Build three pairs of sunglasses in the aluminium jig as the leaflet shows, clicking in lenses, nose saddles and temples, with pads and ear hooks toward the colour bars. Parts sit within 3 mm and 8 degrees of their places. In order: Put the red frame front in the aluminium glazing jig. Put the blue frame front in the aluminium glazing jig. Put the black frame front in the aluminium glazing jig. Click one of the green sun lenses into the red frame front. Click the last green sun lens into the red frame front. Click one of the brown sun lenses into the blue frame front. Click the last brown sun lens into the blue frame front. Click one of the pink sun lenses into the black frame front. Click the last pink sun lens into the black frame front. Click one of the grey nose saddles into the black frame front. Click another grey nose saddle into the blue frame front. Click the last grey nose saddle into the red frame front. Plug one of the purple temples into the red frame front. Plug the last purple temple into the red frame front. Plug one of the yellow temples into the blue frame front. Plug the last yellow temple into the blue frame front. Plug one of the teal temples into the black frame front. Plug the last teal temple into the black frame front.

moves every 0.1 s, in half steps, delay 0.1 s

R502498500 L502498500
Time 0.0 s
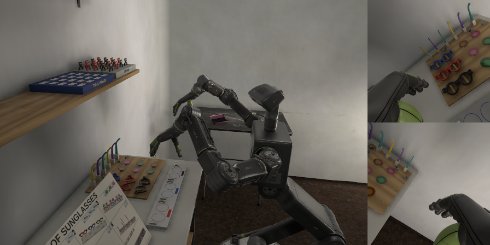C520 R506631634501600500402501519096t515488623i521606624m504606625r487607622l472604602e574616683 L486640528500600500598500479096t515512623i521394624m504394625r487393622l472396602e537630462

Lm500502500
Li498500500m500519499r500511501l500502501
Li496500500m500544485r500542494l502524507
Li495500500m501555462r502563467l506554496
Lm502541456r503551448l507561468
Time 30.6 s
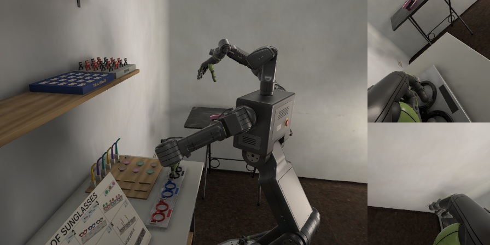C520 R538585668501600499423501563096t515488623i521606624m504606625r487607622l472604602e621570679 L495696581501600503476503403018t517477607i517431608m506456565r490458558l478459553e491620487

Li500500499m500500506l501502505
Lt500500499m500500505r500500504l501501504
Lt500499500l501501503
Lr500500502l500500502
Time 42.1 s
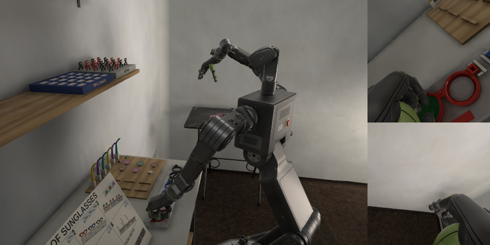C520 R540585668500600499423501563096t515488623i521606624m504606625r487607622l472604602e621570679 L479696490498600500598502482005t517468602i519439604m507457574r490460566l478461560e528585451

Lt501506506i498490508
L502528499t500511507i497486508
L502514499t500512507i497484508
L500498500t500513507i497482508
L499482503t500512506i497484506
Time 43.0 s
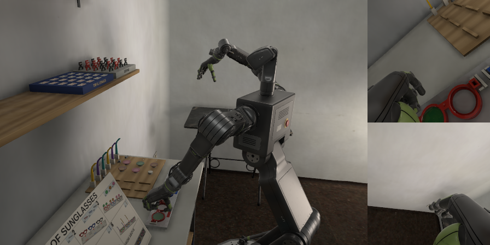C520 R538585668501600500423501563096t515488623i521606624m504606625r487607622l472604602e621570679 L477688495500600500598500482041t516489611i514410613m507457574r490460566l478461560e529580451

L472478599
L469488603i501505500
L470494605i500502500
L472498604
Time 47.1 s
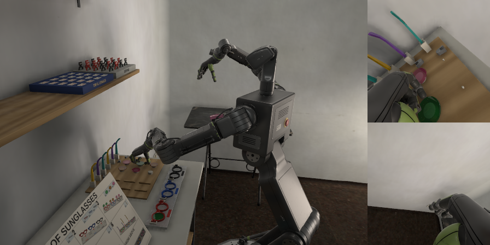C520 R538585668501600499423501563096t515488623i521606624m504606625r487607622l472604602e622570679 L445694602500600500598500482028t516483607i516424608m507457574r490460566l478461560e488635522

Lt501495500i501505500
Lt500497500i500502500
Lt500498499i500502499l500500499
Lt500497498i501504498m500500497r500500497l501500497
Lt500497499i501504499
Lt500496499m500500497r500500497
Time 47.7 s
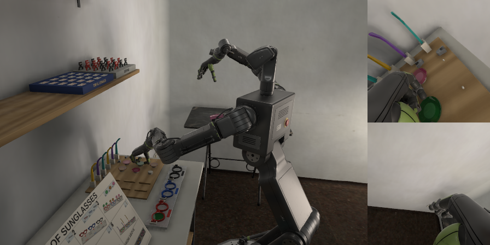C520 R538585668501600499423501563096t515488623i521606624m504606625r487607622l472604602e622570679 L445694602500600500598500483025t516481606i516426607m507457573r490460565l479461559e488635522

L502498499m500500497r500500497l500500498
Li500504499m500500497l500500498
Lm500500497r500500497l500500498
L502496499m500500497r500500497l500499498
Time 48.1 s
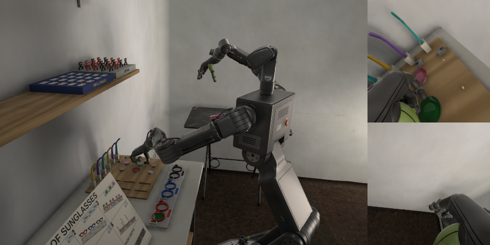C520 R538585668501600499423501563096t515488623i521606624m504606625r487607622l472604602e622570679 L445694602500600500598500482025t516480606i517426607m507456569r490460561l479461556e488635522

L502482495
L506468487m500500497r500499498l500499498
L516462462
L526464437
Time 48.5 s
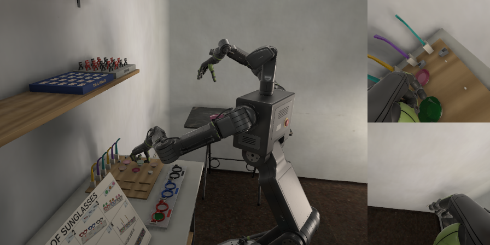C520 R538585668501600499423501563096t515488623i521606624m504606625r487607622l472604602e622570679 L445691601500600500598500483025t516480606i516426607m507456566r490459559l479460553e488634520

L533474416m500499500r499499499l500499499e501476415
L537484403e506472406
L540492400e516472403
L540498400499502498500e523468404
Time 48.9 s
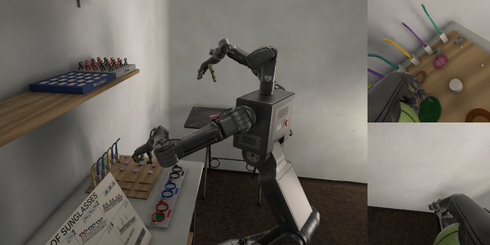C520 R538585668501600499423501563096t515488623i521606624m504606625r487607622l472604602e622570679 L452685584499600501598501483025t516480606i516426607m507456565r490458557l478459552e488629502

L538498401
L540500400
L541498402
L539496403
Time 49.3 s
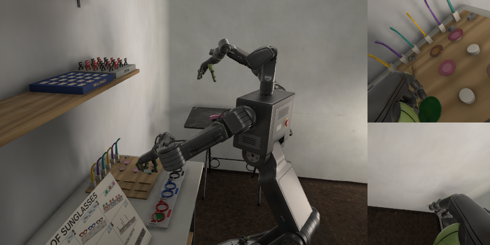C520 R538585668501600499423501563096t515488623i521606624m504606625r487607622l472604602e622570679 L460685561500600500598501482025t516480606i516426607m507455565r490458557l478459552e495620481

L538496401
L540498400
L539500403
L539500403
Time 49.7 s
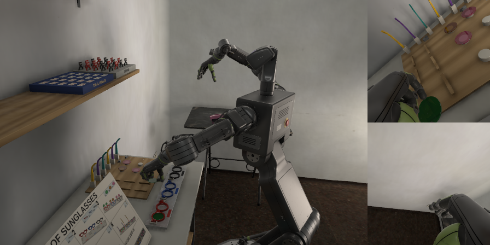C520 R538585668501600499423501563096t515488623i521606624m504606625r487607622l472604602e621570679 L469685539500600500598500482025t516480606i516426607m507455565r490458557l478459552e505605465

L539504403
L538508405e547432477
L534512417e539452484
L527514433
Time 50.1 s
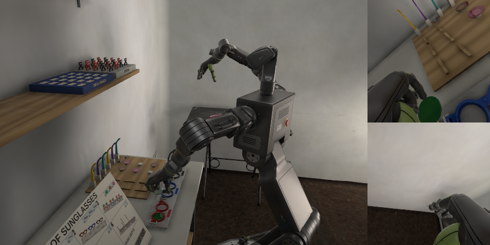C520 R538585668501600499423501563096t515488623i521606624m504606625r487607622l472604602e621570679 L477687518500600500598500482025t516480606i516426607m507455565r490458557l478459552e515587457

L519512453
L512508470
L507504485
hold
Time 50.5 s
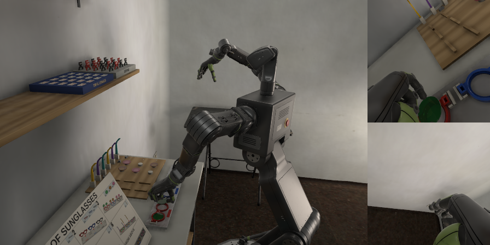C520 R538585668501600499423501563096t515488623i521606624m504606625r487607622l472604602e621570679 L482690507500600500598500481025t516480606i516426607m507455565r490458557l478459552e520582456

hold
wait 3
L503496503
hold
hold
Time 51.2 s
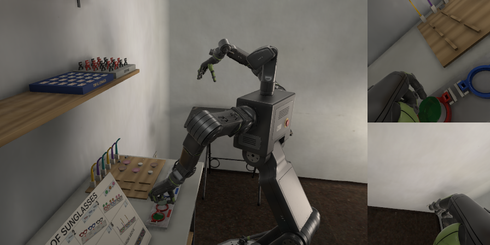C520 R538585668501600499423501563096t515488623i521606624m504606625r487607622l472604602e621570679 L482690506500600500598500482025t516480606i516426607m507455565r490458557l478459552e520582455

hold
L502506499504500501500
L501516497507500502500
L501520497506500500500
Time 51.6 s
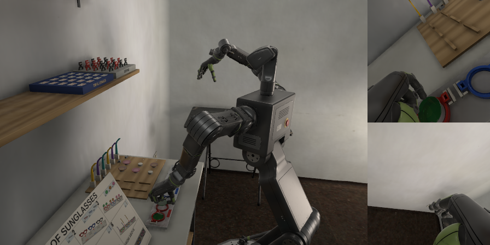C520 R538585668501600499423501563096t515488623i521606624m504606625r487607622l472604602e621570679 L482691506500600502598500482025t516480606i516426607m507455565r490458557l478459552e520582455

L502520499
L503512501
Lt500498500i500503499
L502500499t500499500i500501500
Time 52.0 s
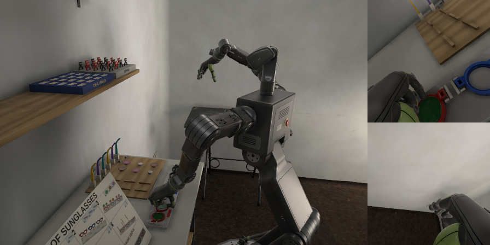C520 R538585668501600499423501563096t515488623i521606624m504606625r487607622l472604602e621570679 L482695506500600504598501481025t516480606i516426607m507455565r490458557l478459552e519585455

Lt500501500i500499500
Lt499503501i499497500
hold
hold
Lt499503501i500498500
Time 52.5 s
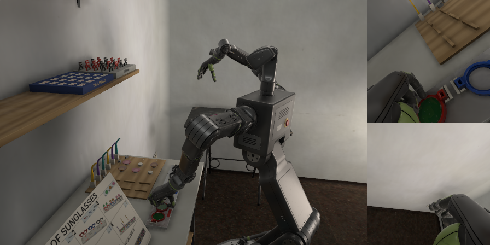C520 R538585668501600499423501563096t515488623i521606624m504606625r487607622l472604602e621570679 L482695506500600504598501481027t516481607i516424607m507455565r490458557l478459552e519585455

Lt499503501i500499500
Lt499504501
hold
Lt500504501
L504496499498498501500
L504492499496498501500t501499500i500506501m500501510r500502509l501502508
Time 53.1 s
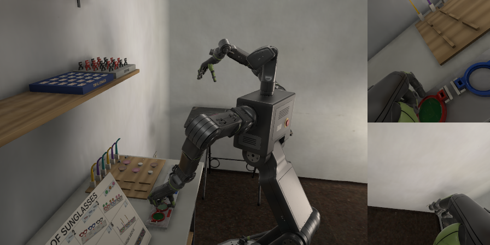C520 R538585668501600499423501563096t515488623i521606624m504606625r487607622l472604602e621570679 L482694506500600504598500482030t515484607i516422607m507455565r490458557l478459552e519585456

L504490499494500502500t502489499i501512500
L504490501494500502500i501512500
Lt502490499i501505500
Lt500499500
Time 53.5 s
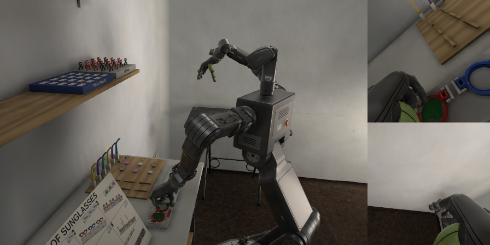C520 R538585668501600499423501563096t515488623i521606624m504606625r487607622l472604602e621570679 L482693506499600500598501482015t517475607i517433608m507457574r490460566l479461560e519584456

Lt499503499i500502499m500500498r500499498l500500498
Lt500501500i500502500m499500500r500499500l500501500
Lt501497500
Lt501496500m500500501r500500501l500500501
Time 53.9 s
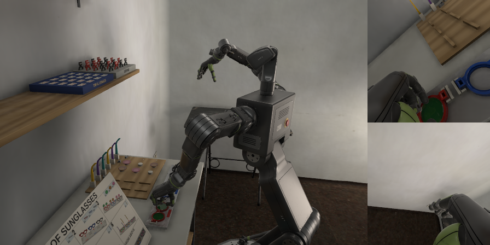C520 R538585668501600499423501563096t515488623i521606624m504606625r487607622l472604602e621570679 L482693506499600500598501482015t517475606i517435608m506457574r490459565l479461559e519584456

Lt500499499i500502499
Lt500498500i500501500
Lt500497499i501504499m500500499r500500499l501500499
L502508499500502500500t500492497i501508497m500500497r500500497l501500497
L502518499t500499500i500499500m500499500r500501500l501500500
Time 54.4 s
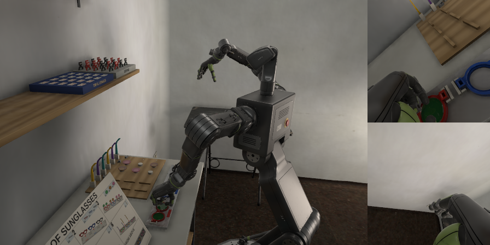C520 R538585668501600499423501563096t515488623i521606624m504606625r487607622l472604602e621570679 L482693506499600500598501482008t517470606i518437607m506457574r490459565l479461559e519584456

L502520499t500502501m500500501r500500501l500500501
L503518501r500500502
L503526501499500498500t500504503i498494504
L503530501t500505504i498493505
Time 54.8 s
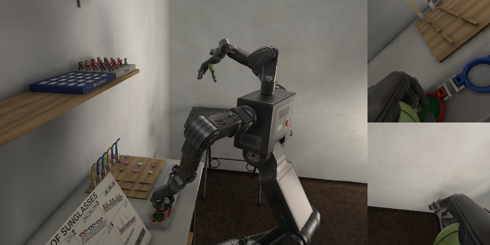C520 R539585668500600499423501563096t515488623i521606624m504606625r487607622l472604602e621570679 L482696506498600501598502482004t517467603i519440604m506457574r490460566l479461559e517587456

L503532501t501505505i498492505
Lt501506505i498491506
Lt501507505i498490506
Lt501508506i497489507
L503528501t501512507i497484507
L503516501t501513508i497483508
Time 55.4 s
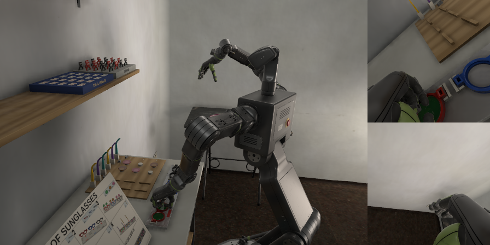C520 R540585668500600499423501563096t515488623i521606624m504606625r487607622l472604602e621570679 L482696506499600501598502482004t517468603i519440604m506457574r490460566l479461560e517587456

L502500499t502514507i497482507
L502484499t502513506i497485506
L499470504t501518504i497480503
L485460524t498515501i497478501
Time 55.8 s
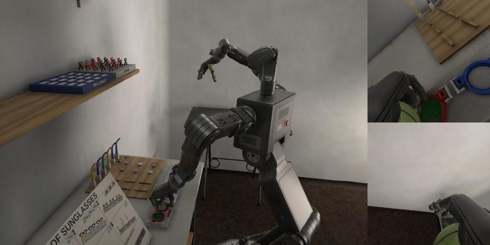C520 R538585668501600499423501563096t515488623i521606624m504606625r487607622l472604602e621570679 L482694506500600500598500481023t518479610i516426611m506457574r490460566l479461560e518585456

L471458544t497505499i500496499
L458466566t497498499i501506499
L448476579
L442486585i501505500
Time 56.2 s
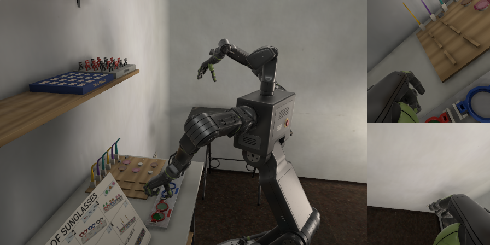C520 R538585668501600500423501563096t515488623i521606624m504606625r487607622l472604602e621570679 L475686515500600500598500481039t516489610i515414611m506457574r490460566l479461560e517585457

L442494585i500502500
L442498585
L442498585
L444498586
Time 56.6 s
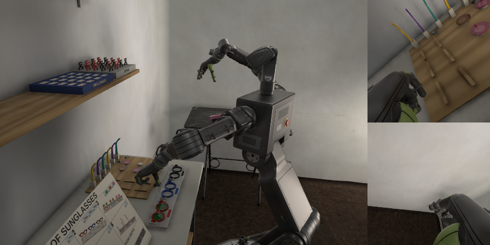C520 R538585668501600500423501563096t515488623i521606624m504606625r487607622l472604602e621570679 L462684534500600500598500481034t515487610i515419611m506457574r490460566l479461560e506601463

L444498586
L443498584501498502500e458562571
L442498585
L442496585
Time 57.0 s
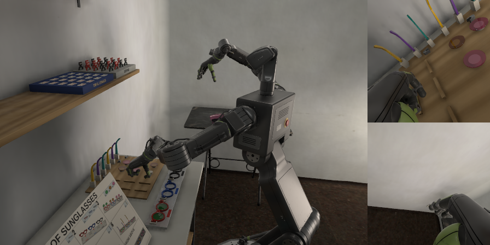C520 R538585668501600500423501563096t515488623i521606624m504606625r487607622l472604602e621570679 L449685553501600500598500482034t515487610i515419611m506457574r490460566l479461560e497617477

L443498584
L443498584
L447498581
L454498572
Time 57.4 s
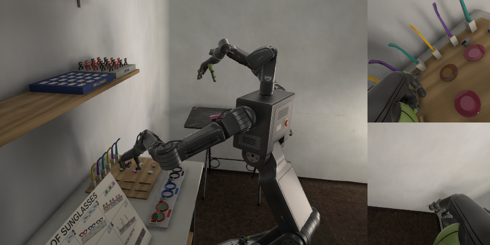C520 R538585668501600500423501563096t515488623i521606624m504606625r487607622l472604602e621570679 L435685572501600500598499482034t515487610i515419611m506457574r490460566l479461560e489627496

L460498559e487506575
L472498540e490498555
L483498523
L493498511
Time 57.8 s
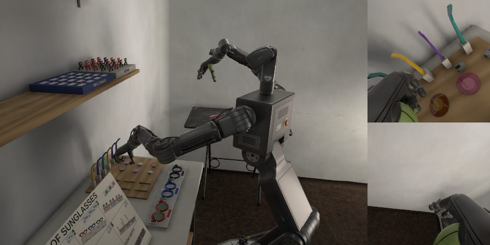C520 R538585668501600499423501563096t515488623i521606624m504606625r487607622l472604602e622570679 L426685586500600500598500482034t515487610i515419611m506457574r490460566l479461560e486629512

hold
L502498499
hold
hold
hold
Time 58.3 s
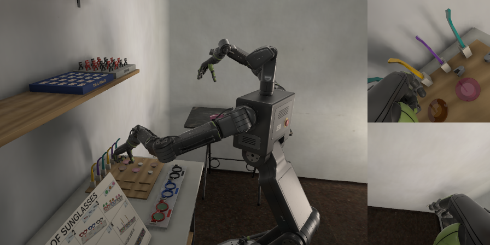C520 R538585668501600499423501563096t515488623i521606624m504606625r487607622l472604602e622570679 L425685587500600500598500482034t515487610i515419611m506457574r490460566l479461560e486629514

hold
L501498497
hold
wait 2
L496516499
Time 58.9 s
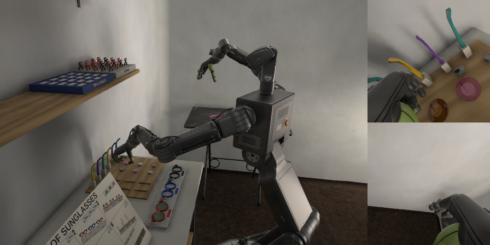C520 R538585668501600499423501563096t515488623i521606624m504606625r487607622l472604602e622570679 L425685587500600500598500482034t515487610i515419611m506457574r490460566l479461560e486629514

L492534501
L494540500
L496534499
L500520500
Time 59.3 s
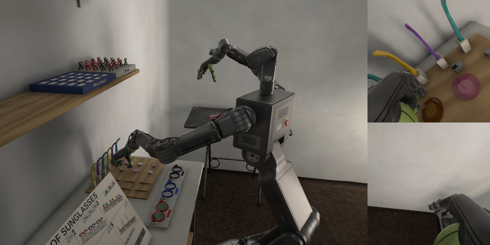C520 R538585668501600499423501563096t515488623i521606624m504606625r487607622l472604602e622570679 L423693587500600500598500482034t515487610i515419611m506457574r490460566l479461560e487631516

hold
hold
hold
Lt501495496i501505496
hold
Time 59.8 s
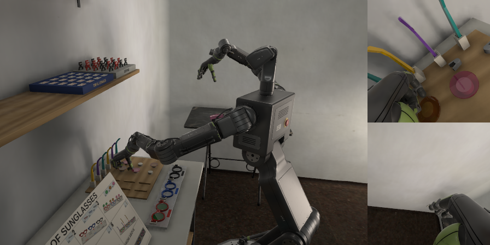C520 R538585668501600499423501563096t515488623i521606624m504606625r487607622l472604602e622570679 L423694587500600500598500482034t515487610i515419611m506457574r490460566l479461560e487633517

Li501504498
Lt501495499i501505500
Lt501495500
Lt501498500i500501500
Lt500498499i500502499m500500499r500500499l500500499
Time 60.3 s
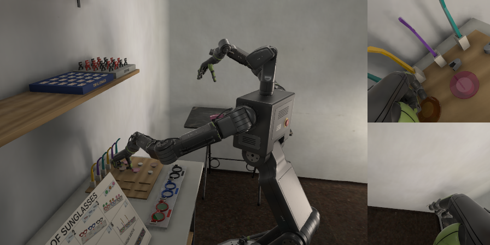C520 R538585668501600499423501563096t515488623i521606624m504606625r487607622l472604602e622570679 L423694587500600500598500482025t516481607i517425608m506457574r490460566l479461560e487633517

Lt500497499i500504498m500500497r500500497l501500497
hold
Lt500496499i501504499m500500497r500500497
Lm500500497r500500497l500500498
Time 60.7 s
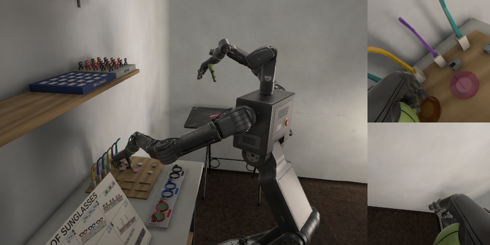C520 R538585668501600499423501563096t515488623i521606624m504606625r487607622l472604602e622570679 L423694587500600500598500482025t516481606i516426607m506457571r490460563l479461557e487633517

Lm500500497l500500498
Lm500500497r500500497l500500498
L502496499m500500497r500499497l501499498
L503482497
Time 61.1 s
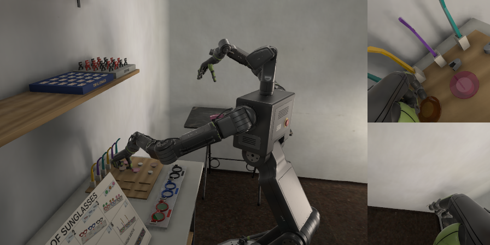C520 R538585668501600499423501563096t515488623i521606624m504606625r487607622l472604602e622570679 L423694587500600500598500482025t516481606i517426607m506457567r490460560l479461555e487633517

L508468493m500499498l500499498
L526462478
L548466461m500499499r500499499l500499499
L563474445
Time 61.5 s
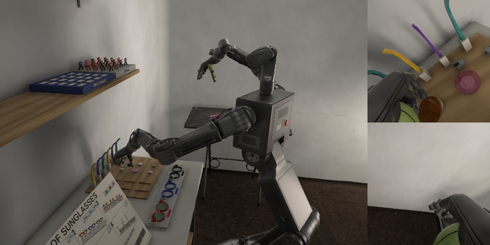C520 R538585668501600499423501563096t515488623i521606624m504606625r487607622l472604602e622570679 L427688584499600500598501482025t516480606i517426607m506456565r490459558l479460552e487631512

L572482435e512478417
L577490431499502498500
L578494433
L578496433
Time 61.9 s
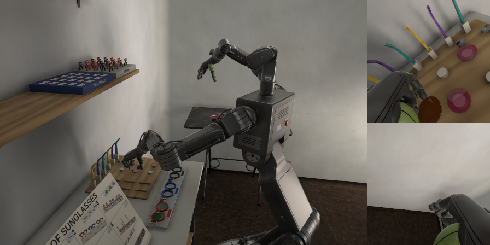C520 R538585668501600499423501563096t515488623i521606624m504606625r487607622l472604602e622570679 L442685570499600500598501481025t516480606i517426607m506455565r490458558l479459552e490627494

L578498433
L578498433
L578498433
L578500433
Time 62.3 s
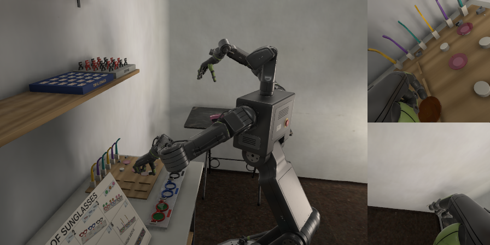C520 R538585668501600499423501563096t515488623i521606624m504606625r487607622l472604602e621570679 L459685555499600501598501482025t516480606i517426607m506455565r490458558l479459552e497619478

L578504433
L576506434
L571508438
L561512446
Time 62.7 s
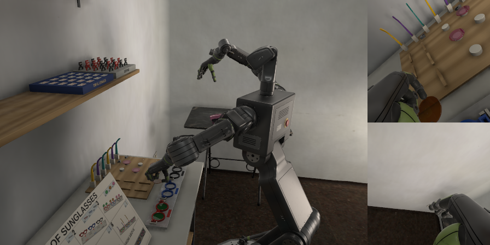C520 R538585668501600499423501563096t515488623i521606624m504606625r487607622l472604602e621570679 L476686540500600501598500482025t516480606i517426607m506455565r490458558l479459552e504608466

L552514456
L538512469
L523508481
L512504491
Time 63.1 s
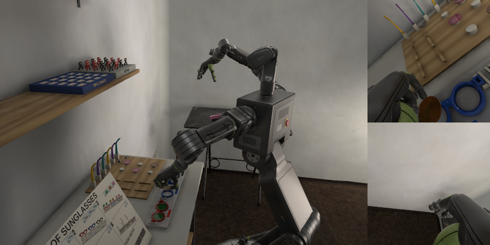C520 R538585668501600499423501563096t515488623i521606624m504606625r487607622l472604602e621570679 L485689532500600501598500482025t516480606i517426607m506455565r490458558l479459552e508600462

L506500498
hold
hold
L501506497503500501500
L501514497507500502500
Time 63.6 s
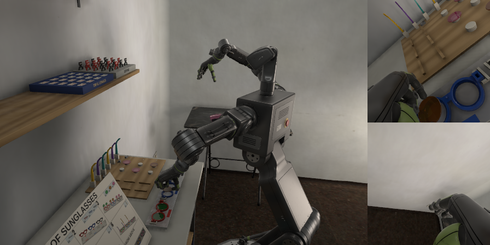C520 R538585668501600499423501563096t515488623i521606624m504606625r487607622l472604602e621570679 L486690531500600500598500482025t516480606i517426607m506455565r490458558l479459552e508599462

L501520497506500500500
L502522499
L504512499
L502502499501500502500t500498499i500503499
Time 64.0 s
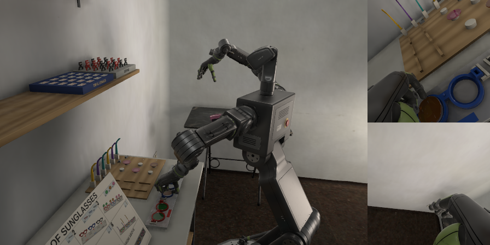C520 R538585668501600499423501563096t515488623i521606624m504606625r487607622l472604602e621570679 L486694531500600504598500482025t516480606i517426607m506455565r490458558l479459552e507601462

Lt500499500i500501500
L502500499t500501500i500499500
Lt500503501i500497500
Lt499504501
